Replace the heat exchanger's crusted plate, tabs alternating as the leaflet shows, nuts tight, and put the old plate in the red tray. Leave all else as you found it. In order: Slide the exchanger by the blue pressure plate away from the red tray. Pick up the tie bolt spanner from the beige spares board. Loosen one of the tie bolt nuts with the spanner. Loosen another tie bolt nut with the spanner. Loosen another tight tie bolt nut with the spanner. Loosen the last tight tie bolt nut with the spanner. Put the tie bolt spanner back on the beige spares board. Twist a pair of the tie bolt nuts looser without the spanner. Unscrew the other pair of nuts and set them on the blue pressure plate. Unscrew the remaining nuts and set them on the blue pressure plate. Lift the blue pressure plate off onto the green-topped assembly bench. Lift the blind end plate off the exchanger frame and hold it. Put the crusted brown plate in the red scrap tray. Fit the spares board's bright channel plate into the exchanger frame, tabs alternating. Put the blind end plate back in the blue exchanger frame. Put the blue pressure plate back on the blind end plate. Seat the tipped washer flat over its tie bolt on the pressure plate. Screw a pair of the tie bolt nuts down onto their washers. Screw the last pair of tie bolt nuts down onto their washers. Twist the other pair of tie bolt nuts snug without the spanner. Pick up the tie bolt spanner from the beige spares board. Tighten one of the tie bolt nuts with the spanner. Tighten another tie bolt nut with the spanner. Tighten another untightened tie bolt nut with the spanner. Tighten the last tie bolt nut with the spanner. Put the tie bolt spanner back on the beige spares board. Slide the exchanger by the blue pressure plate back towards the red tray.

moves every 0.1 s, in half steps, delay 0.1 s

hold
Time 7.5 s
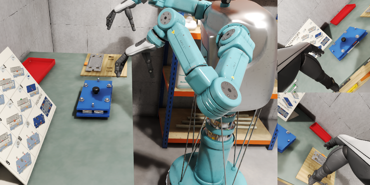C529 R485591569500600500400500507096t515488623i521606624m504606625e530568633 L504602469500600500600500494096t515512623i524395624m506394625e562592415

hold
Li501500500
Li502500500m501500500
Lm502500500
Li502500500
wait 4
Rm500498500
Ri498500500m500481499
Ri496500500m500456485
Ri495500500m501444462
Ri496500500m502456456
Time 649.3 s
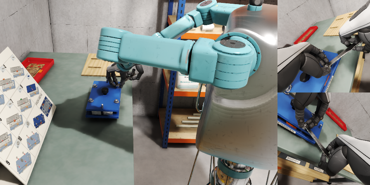C529 R501646543500600500402500522000t517540605i519552608m507544567e584568569 L486639519510598518583502444015t515467624i524438625m506437625e489564430

hold
Lt500499500i500501500m500501500
Lt500499500i500499500m500499500
Lt500501500
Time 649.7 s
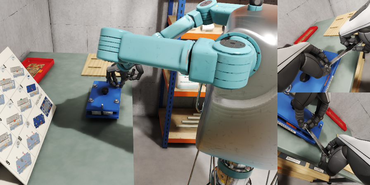C529 R501646543500600500402500522000t517541605i520552608m507544568e584568569 L485639519510598518583502444015t515468624i524438625m506437625e489564430

Lt500501500i500498500m500498500
Lt500502500i500497500m500497500
Lt500503500i500496500m500496500
Rt500502499i500497498m500500501 Lt500509500i500491500m500491500
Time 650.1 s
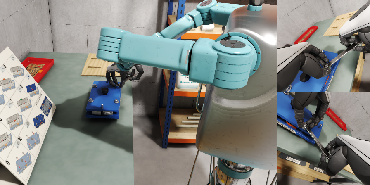C529 R501646543500600500402500522000t517540605i520552608m507544568e584568569 L485639519510598518583502444019t515470624i524436625m506435625e489564430

Rt501505497i501494496m500500499 Lt500510500i500491500m500492500
Rt501507497i501493496m500500498
Ri501493496m500500497 Lt500505500i500496500m500497500
Rm500500497
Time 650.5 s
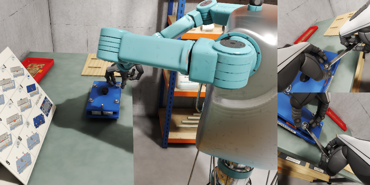C529 R501646543500600500402500522000t517541605i521551607m507544566e584568569 L485639519510598518583502444037t515479624i524427625m506426625e489564430

Ri500493496
Ri499492496m500501498
L500498500
Ri498493496 L500490500
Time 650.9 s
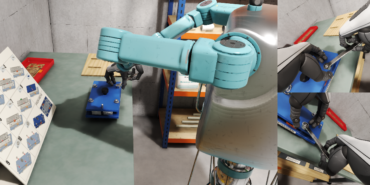C529 R501646543500600500402500522000t517541606i523550608m507545564e584568569 L485639519510598518583502444040t515481624i524426625m506425625e489564430

Rt501507496 L500478500
Rt501506497i498495496 L494464492500516506500
Rt501504498i497497497 L485452481500544511500
Rt501503499i497497498 L474458467502566518500e474454437
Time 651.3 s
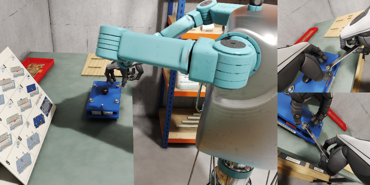C529 R501646543500600500402500522000t517541606i523550608m507545563e584568569 L485634518509598517578504438040t515481624i524426625m506425625e487559426

Ri498498498m500499501 L469476460505578521500e478458436
L470494461508578521500e486464448
Ri501496497 L475502465509568517500e498454479
Rt501504498 L476504470509560514500
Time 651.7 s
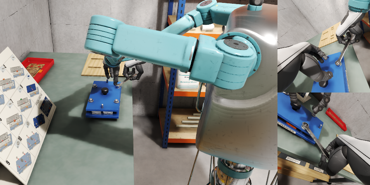C529 R501646543500600500402500522000t517541606i519551608m507544564e584568569 L479630510504598518535515407040t515481624i524426625m506425625e484550415

L475500474512558514500
L474500473516558512500e513472521
Rm500501499 L481512474512550508500e494520495
L491530480503530503500e487544488
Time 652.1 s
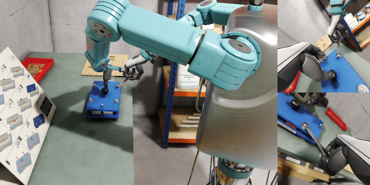C529 R501646543500600500402500522000t517541606i519551608m507544564e584568569 L473630505503597525493526404040t515481624i524426625m506425625e486544419

Ri501495497 L498536493e491540495
Rt501505498 L503534500e494534495
R500500500 L501528501
hold
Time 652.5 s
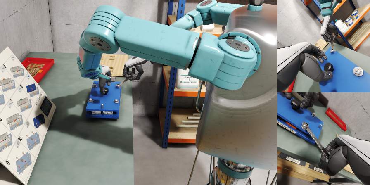C529 R501646543500600500402500522000t517541606i519551608m507545563e584568569 L473637503504597525485526405040t515481624i524426625m506425625e484551418

hold
L503500500
Ri501494496
Rt501505497 Lt500497500i500501500m500502500
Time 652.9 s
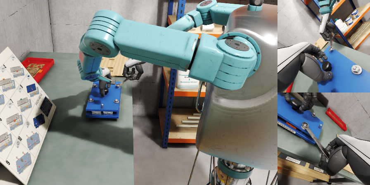C529 R500646543500600500402500522000t517541606i520551608m507545563e584568569 L473638503504597525485526405040t515481624i524426625m506425625e484552418

Lt500494500i500505500m500505500
hold
Rt501506497 Lt500495500i500505500m500505500
Lt500496500i500505500m500505500
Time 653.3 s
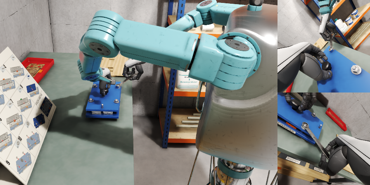C529 R500646543500600500402500522000t517541606i520551608m507545563e584568569 L473638503504597525485526405031t515476624i524430625m506430625e484552418

Lt500496500i500505500m500505500
Ri501493496 Lt500501500i500505500m500505500
Lt500502500i500502500m500500499
Lt501487497i499505499m500506498
